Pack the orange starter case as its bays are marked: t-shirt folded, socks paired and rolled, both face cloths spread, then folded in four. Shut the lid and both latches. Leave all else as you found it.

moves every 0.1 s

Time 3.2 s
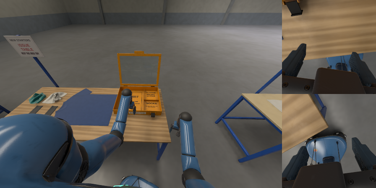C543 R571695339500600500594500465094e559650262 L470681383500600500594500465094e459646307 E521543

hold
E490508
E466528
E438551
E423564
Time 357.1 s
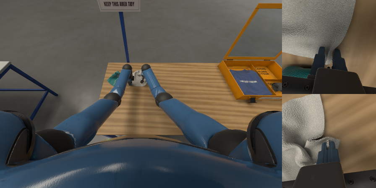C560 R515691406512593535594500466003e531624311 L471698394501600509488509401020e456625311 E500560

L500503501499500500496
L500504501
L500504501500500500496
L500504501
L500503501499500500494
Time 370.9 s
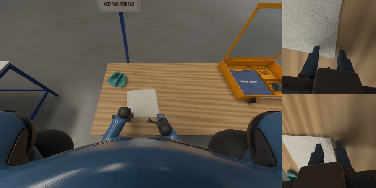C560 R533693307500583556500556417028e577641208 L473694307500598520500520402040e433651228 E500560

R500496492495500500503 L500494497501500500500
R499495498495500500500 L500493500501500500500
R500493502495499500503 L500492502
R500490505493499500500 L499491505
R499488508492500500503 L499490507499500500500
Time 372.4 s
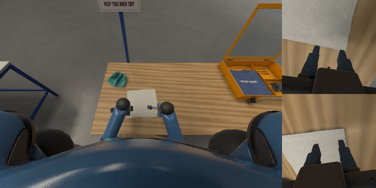C560 R533680315499596528502528404040e558651228 L472682315500598517501517402040e439653238 E500560

R500500509498500500500 L500500509499500500500
R499500525496500500500 L499500524497499500500
R498501536494499499500 L498500534496499500500
R498501538494499499500 L498500537496499500500
R498500537494499500500 L498499535496499500500
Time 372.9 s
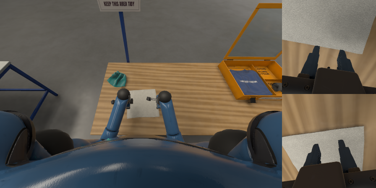C560 R532681330500598519503519402040e552653244 L471682329500599511503511401040e445653250 E500560

R498500534495499500500 L498499532496499500500
R498500532495500500500 L498499530497499500500
R498500531495499500500 L499499529497499500500
R498500530495499500500 L499499528497499500500
R498501529495500500500 L498499528497499499500
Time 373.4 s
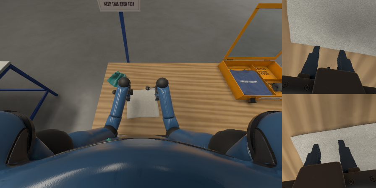C560 R531681348500600509504509400040e547651267 L471682346500600504505504400040e450650269 E500560

R498501527496500499500 L498500526497500499500
R498501525496499499500 L498500524497500500500
R499501524496499500500 L498500522497499500500
R499502523496500500500 L499501521497500500500
R499505521496500500500 L499503520497500500500
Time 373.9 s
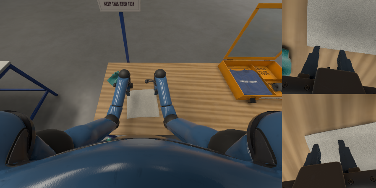C560 R530683361501600500505500400040e544645284 L470682359500600498505498400040e452645284 E500560

R498507520496500500500 L499505519498500500500
R498508519496500500500 L498508518498500500500
R498508518497500500500 L498510517497500500500
R499509517497500500500 L499510516
R499510516497500500500 L499511514498500500500
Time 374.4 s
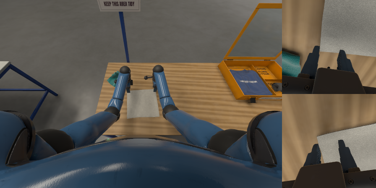C560 R529688371501600492505492400040e543638296 L469687368500600493505493400040e453639294 E500560

R499508511498500500500 L499509510
R500504505 L499503505
hold
L500499499
hold
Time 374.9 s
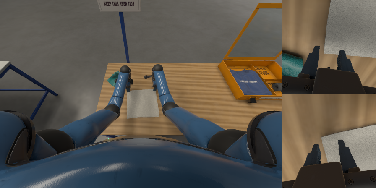C560 R529689374501600491505491401040e542635300 L469689370500600492505492400040e453637297 E500560

hold
R499504500 L500505500499499500500
R498509501500499500500 L500510499
R498511501 L499511499500499500500
R498510500500499500500 L499511498
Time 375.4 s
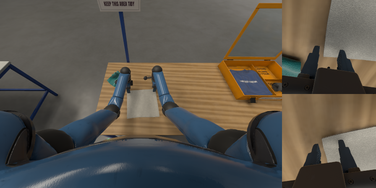C560 R529693374501600491506491401040e542635300 L468693370500600491507491401040e453638297 E500560

R498510500 L499510499500499499500
R498510500500499500500 L499509499
L500506500
L500502500
R500500500
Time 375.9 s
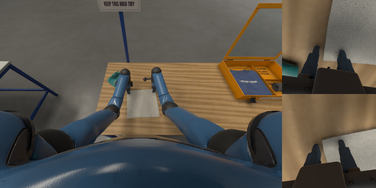C560 R528696374501600491507491401040e542635300 L468697370501600491507491401040e453638296 E500560

R500500500 L500499499
hold
hold
R500501500 L500501500
hold
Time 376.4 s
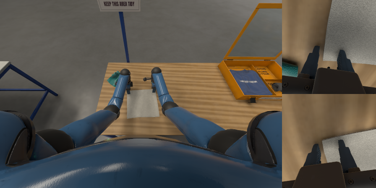C560 R528697374501600491507491401040e542635301 L468697370501600491507491401040e453638296 E500560

R500501499 L500501500
R500501499 L500501500
R500502500 L500501499
R500501500500500500496 L500501499500500500496
R500501499 L500501499
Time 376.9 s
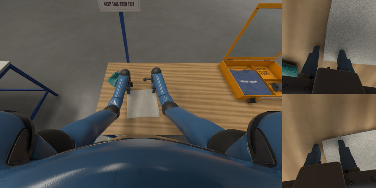C560 R528697374501600491507491401040e542635301 L468697370501600491507491401040e453638296 E500560

R500502498500500500492 L500502498500500500492
R500502497
R500501497499500500495 L501501497500500500495
R500502497 L501502497
R500502497500500500497 L500502497500500500496
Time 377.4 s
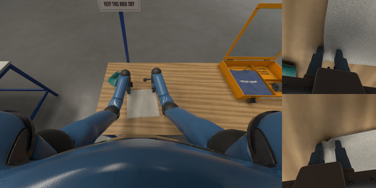C560 R528697373501600491507491401024e542635300 L468698369501600491507491401024e453639296 E500560

R501502497 L500502497
R501502497500500500496 L500502497499500500496
R500503497 L500502497
R500503497500500500496 L500503498500500500496
L500503497
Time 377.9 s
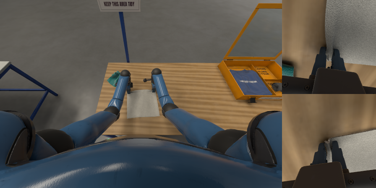C560 R528697372501600491507491401016e542636299 L468697368501600491507491401015e453639295 E500560

R500503498500500500496 L500503497500500500496
R500503497 L500503497
R501503497500500500494 L500503498500500500494
R501503497499500500494 L500503497499500500494
R500503497 L500504497
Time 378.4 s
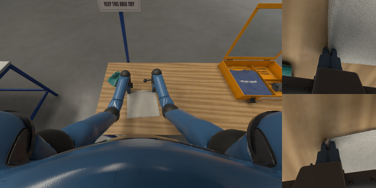C560 R528697371501600491507491401006e542637298 L468697367501600491507491401005e453640294 E500560

R500503496 L500503496
R501503496 L500503495
R501503496500500500490 L500503497500500500490
L500503498
hold
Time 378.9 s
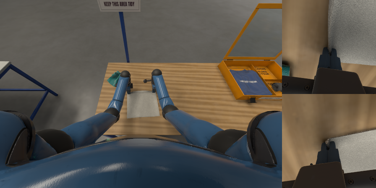C560 R528697370501600492507492401005e542638297 L469697366501600491507491401004e453640293 E500560

hold
R500494497501500500500 L500495497502500501500
R500486495504500500500 L500486494504500501500
R501481494505500500500 L500481493505500501500
R501480492505500501500 L500480492505500501500
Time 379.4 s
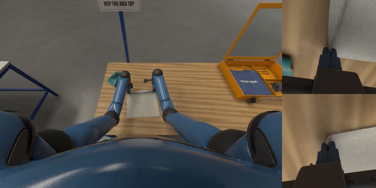C560 R528691368500600497507497400005e543641292 L469691363500600497507497400004e452643288 E500560

R501482491505500501500 L501482492505500501500
R501484492506500500500 L501484492506500501500
R500484491506500500500 L501484491506500500500
R500484490506500500500 L501484490506500500500
R501483488506500501500 L500483488507500501500
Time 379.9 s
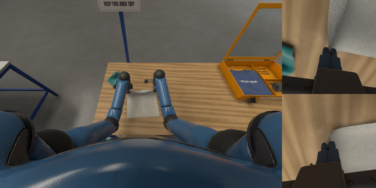C560 R529682362499600508507508401005e544645283 L469682358499600508507508401004e452647280 E500560

R501483486507500501500 L501483486507500501500
R502485485507500500500 L502485485507500500500
R502488484507500500500 L501488484507500500500
R501491483507500501500 L501491483507500501500
R501494482507500501500 L501494482507500501500
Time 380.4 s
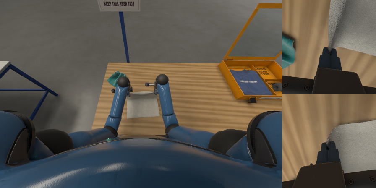C560 R529675355498598520507520402004e546650271 L470675350498598520507520402004e450650268 E500560

R501497480508500500500 L502497480508500501500
R501499478508500500500 L502499478508500500500
R502500475508500501500 L502500475508500500500
R502500474508500501500 L502500474508500501500
R502500475508500500500 L501500475508500501500
